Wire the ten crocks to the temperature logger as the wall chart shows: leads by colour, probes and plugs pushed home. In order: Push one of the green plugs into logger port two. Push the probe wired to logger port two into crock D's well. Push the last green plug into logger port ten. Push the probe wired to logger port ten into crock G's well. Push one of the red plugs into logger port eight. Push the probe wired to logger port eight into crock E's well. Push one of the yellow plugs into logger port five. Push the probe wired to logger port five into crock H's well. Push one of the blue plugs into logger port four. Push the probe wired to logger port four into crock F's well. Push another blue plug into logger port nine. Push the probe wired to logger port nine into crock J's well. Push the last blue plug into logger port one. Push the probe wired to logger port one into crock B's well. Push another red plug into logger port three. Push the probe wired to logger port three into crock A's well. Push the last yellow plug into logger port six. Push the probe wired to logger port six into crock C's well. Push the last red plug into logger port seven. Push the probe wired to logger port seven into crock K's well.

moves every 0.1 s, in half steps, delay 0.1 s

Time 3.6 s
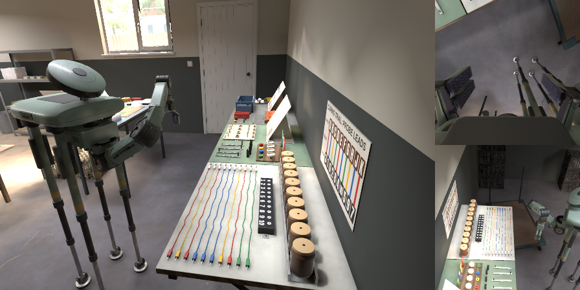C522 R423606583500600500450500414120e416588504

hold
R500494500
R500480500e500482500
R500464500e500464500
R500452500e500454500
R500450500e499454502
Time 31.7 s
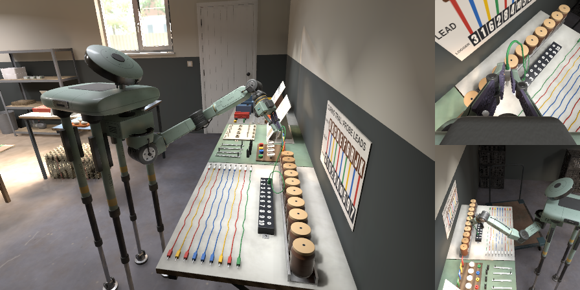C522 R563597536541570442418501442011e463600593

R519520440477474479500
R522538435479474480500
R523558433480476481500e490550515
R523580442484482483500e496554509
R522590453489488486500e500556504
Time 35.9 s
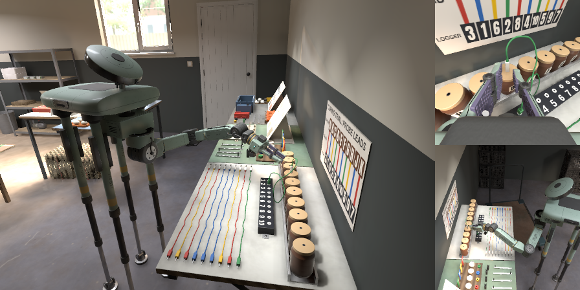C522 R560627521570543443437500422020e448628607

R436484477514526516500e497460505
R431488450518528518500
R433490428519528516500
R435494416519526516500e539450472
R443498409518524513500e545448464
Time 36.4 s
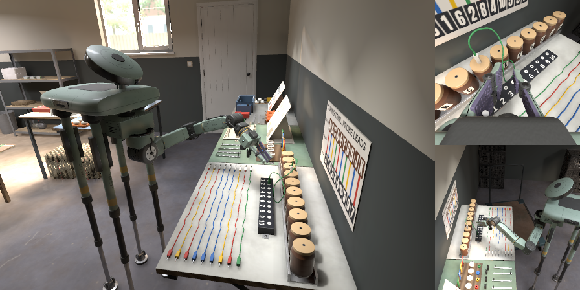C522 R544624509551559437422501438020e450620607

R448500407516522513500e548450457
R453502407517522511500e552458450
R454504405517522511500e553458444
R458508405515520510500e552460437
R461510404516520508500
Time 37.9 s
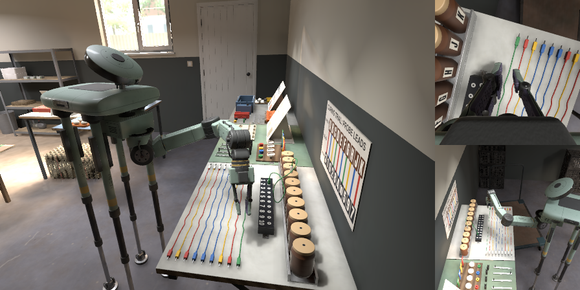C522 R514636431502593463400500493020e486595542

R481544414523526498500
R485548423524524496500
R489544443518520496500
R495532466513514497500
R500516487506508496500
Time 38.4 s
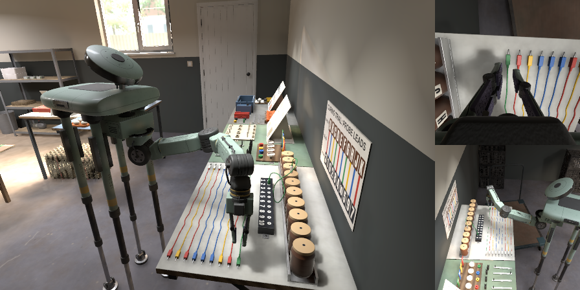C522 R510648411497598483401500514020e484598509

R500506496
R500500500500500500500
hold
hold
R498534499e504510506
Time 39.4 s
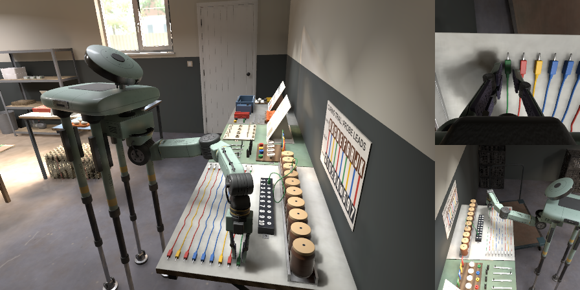C522 R510663410498599485401500515020e485605506

R500508500
hold
R500502500500500500480
hold
hold
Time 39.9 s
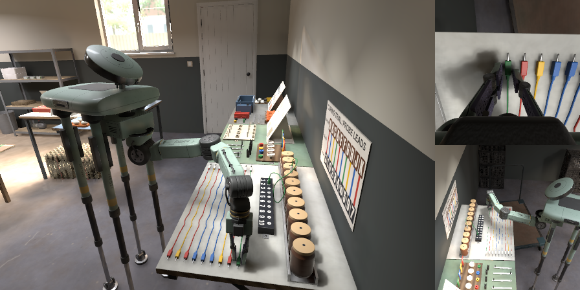C522 R510664410498599485401500515014e485606506

hold
hold
hold
hold
hold
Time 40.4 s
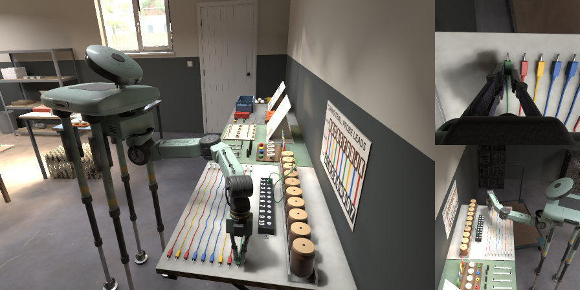C522 R510664410498599485401500515011e485606506

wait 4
R502484501500510500500
R504464502500520500500
R507446504503530499500
R511436505505536498500e487468478
R513434505506538496500e483464471
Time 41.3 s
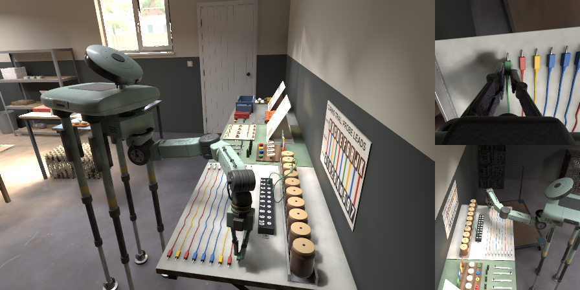C522 R510658410496599486404500529011e484604505

R515436505507538495500e481468466
R513438505509536496500
R515436505510536494500
R516440508511536492500
R518442509510536489500
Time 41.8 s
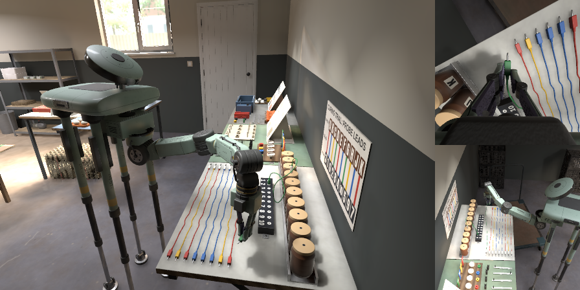C522 R514640412496600494420500560011e479596496

R520446510511536488500
R519450512512536486500
R519454512513534484500
R520454514512532481500
R520458514511530479500e491466509
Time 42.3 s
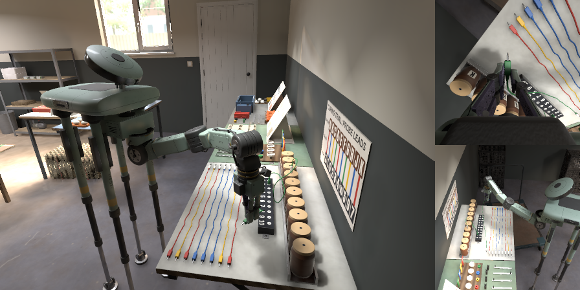C522 R519625415507600504445500583011e473589488

R522462518512530477500e494464521
R521466520511528474500e502468532
R519472521509528473500
R518476522509526473500
R519480525507524472500
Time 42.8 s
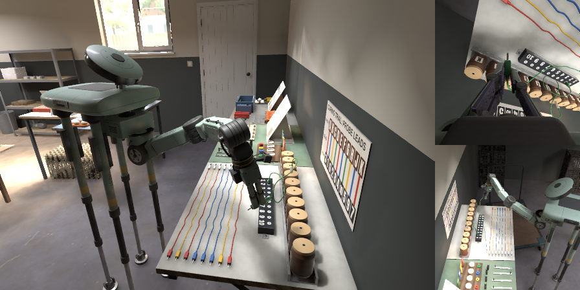C522 R525616420531595509470501595011e472580495

R518486527506522470500e522496558
R518490527505520469500e530514560
R519496530505518467500e532526561
R519500530504518466500e526520560
R518506531502516465500e525524562
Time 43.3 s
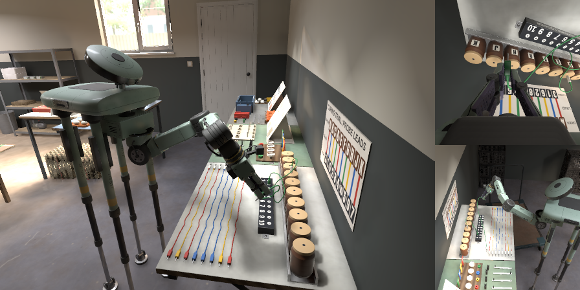C522 R530612428561579505492500600011e480581514

R516512530500514464500e521522560
R515520532501512462500e518522558
R513526531500510464500e519534556
R513532531498508463500e517536551
R513540531499508462500
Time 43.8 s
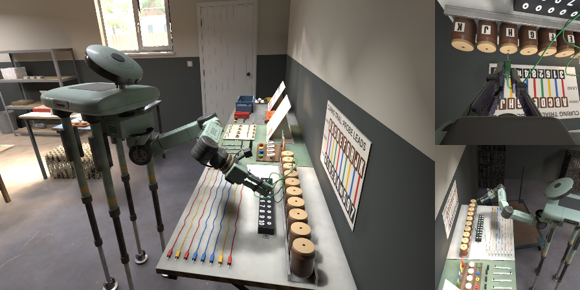C522 R533616435582557497503500600011e484587527

R512552533497506461500
R511564532497506462500
R509584527497504467500
R505596521496502471500
R503586513498500481500
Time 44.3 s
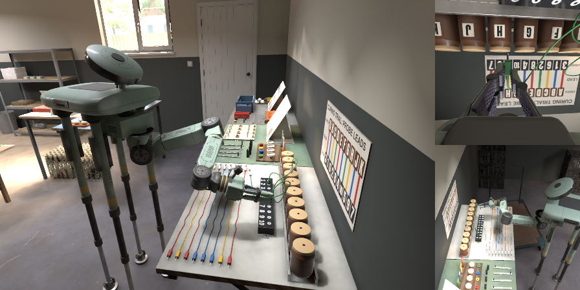C522 R537634444597522491509501600011e488599537

R501562507500500491500
R501532503
hold
hold
hold
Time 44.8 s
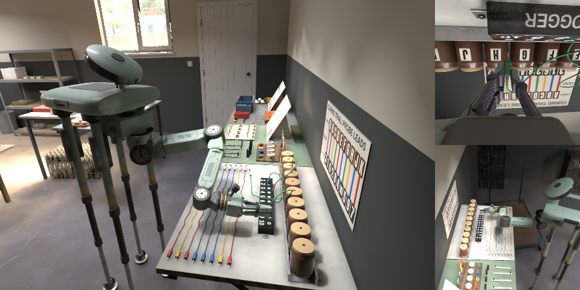C522 R537646446598516491509500600011e489604535

hold
hold
hold
R502498501
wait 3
R500518500498500499500
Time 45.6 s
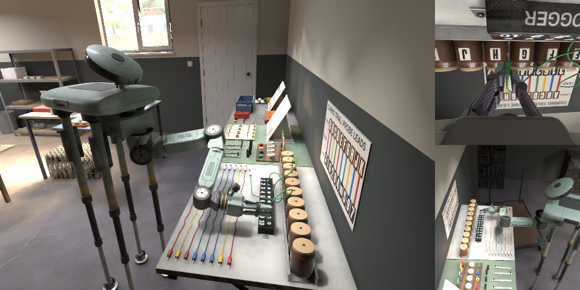C522 R537645446598516491509500600011e489604536

R499536502496500498500
R499536502e502514492
R500524500500500500500e501506494
R500516500501500503500
R500522500
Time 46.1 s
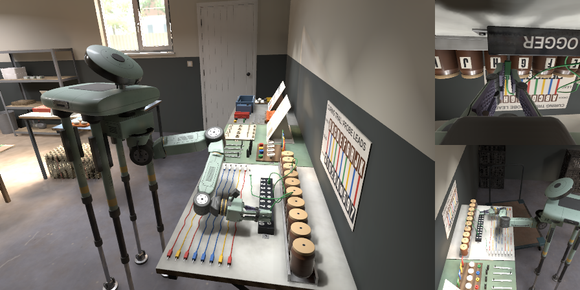C522 R537651446598515491509502600011e489607534

R501528498500500504500
R501528498
R501526498
R501520498
R501506498501502503500
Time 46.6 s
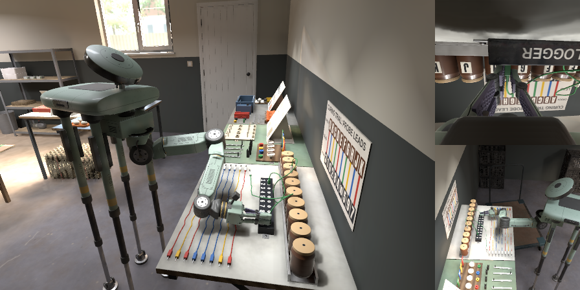C522 R537654446598515491509502600011e489610534

R501498498502502501500
R501496498
R498496499500500500500
hold
hold
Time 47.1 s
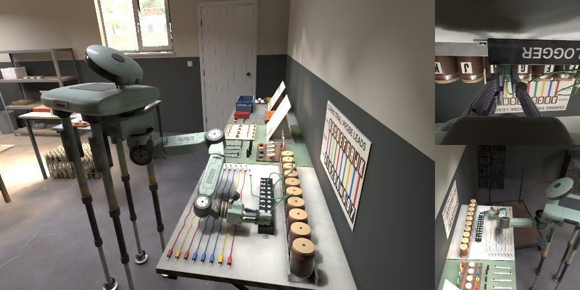C522 R537654446598516491509501600011e489609534

R498496499498500499510
R498496499498500499509
hold
hold
R490500502
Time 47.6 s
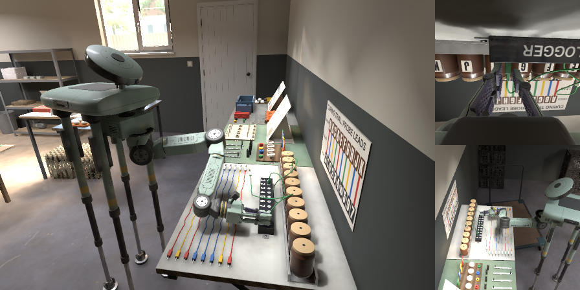C522 R537654446598515490509502600020e489609534

R470496503
R448490505
R431486508
R435480514504496506500
R456470520504488518500
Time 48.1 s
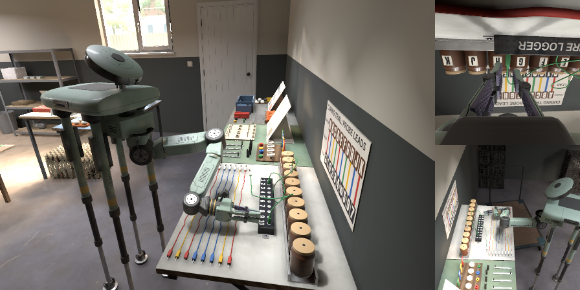C522 R525652447598516490510502600020e489609534

R479464532504480527500
R492464547503478530500e495474524
R498466562500476531500e489450535
R504468572498474530500e482434540
R510472579496474530500e479442555
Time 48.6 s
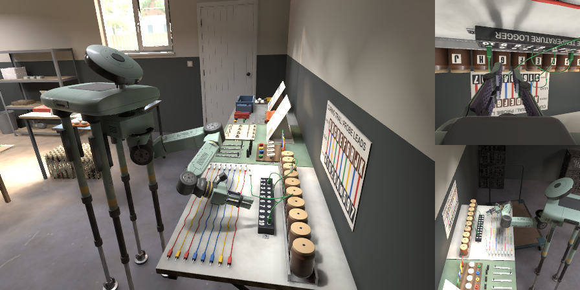C522 R520642461590543510489500599020e487598541

R511476584495472529500e483472561
R514480588495472529500e480474566
R517484591493472528500e474466565
R516486598492470525500e474480570
R517492596493470523500e477500567
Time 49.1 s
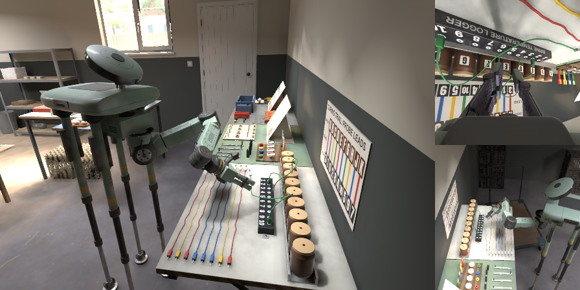C522 R523637483573563525467501594020e482590556

R518496598491470522500
R518498598489470521500e469496565
R518502598488468519500e464482558
R516504593489466517500e469490549
R514508592489466517500e474508547
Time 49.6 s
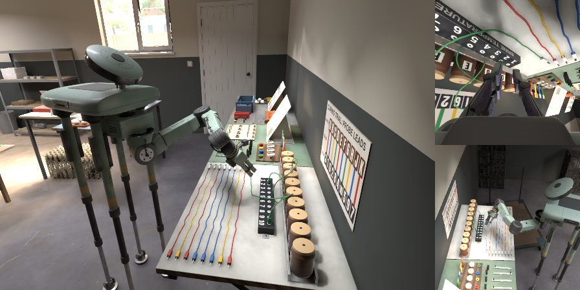C522 R528636510550578536441501581020e474589573

R515510590488466514500e478516545
R513512585488464510500e480516539
R511516581488464510500e475496532
R511520577489464508500e474486525
R510518570492464507500e483498521
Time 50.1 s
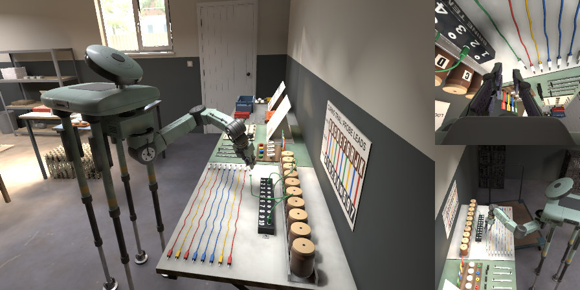C522 R531640535526588539416501554020e465590586

R509520563493462505500e491512518
R507522557492462503500e495518515
R506524550495462502500e497516510
R508522542497462501500e501508503
R506520532498466499500e501488494
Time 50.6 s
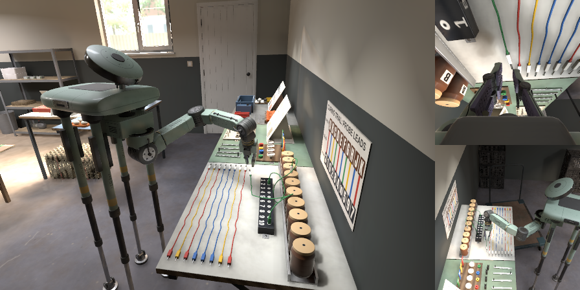C522 R533645549510591540403500525020e464593589

R504516522500472500500e499482493
R503508513500482500500e501490494
hold
hold
hold
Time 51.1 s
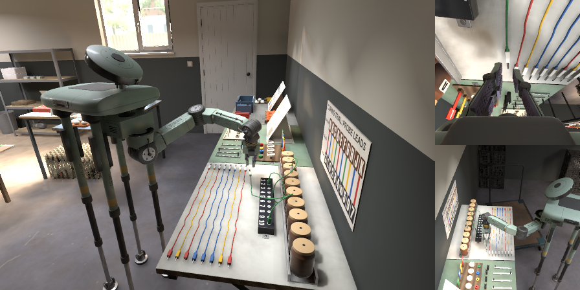C522 R534648553503591540400500507020e464592588

R502534501500494500500
R504564500500488500500
R503566499500490500500
R501550498
R501530498e502508501
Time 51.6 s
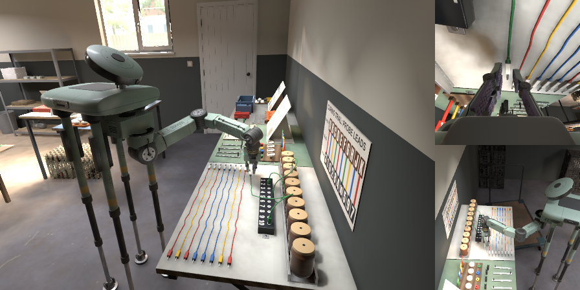C522 R534660553500591541400500501020e466597588

R500518500
hold
hold
R500500500500500500480
hold
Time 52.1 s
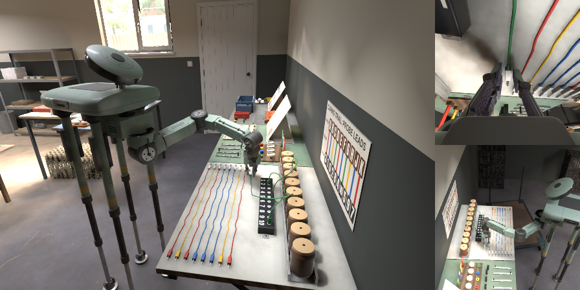C522 R534663553501591541400500501020e467599588

hold
hold
hold
hold
hold
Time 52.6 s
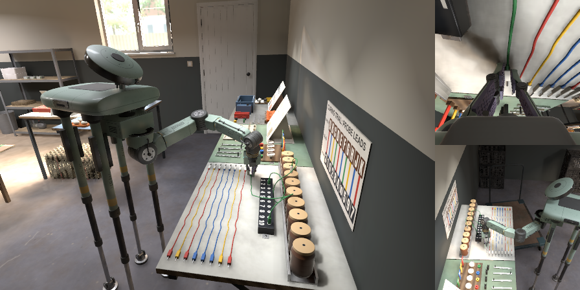C522 R534663553501591541400500501011e467599588

hold
hold
hold
R507478490494494499500
R517456479487486500500
R529434470480480499500
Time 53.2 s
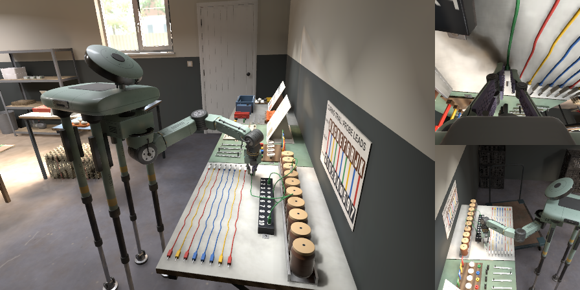C522 R535660551500593537400501498011e467599588

R533424465476476499500
R538420461473476495500e514480471
R543420459471476495500e513478469
R544420457471476492500e516482468
R544426457471478492500e516488468
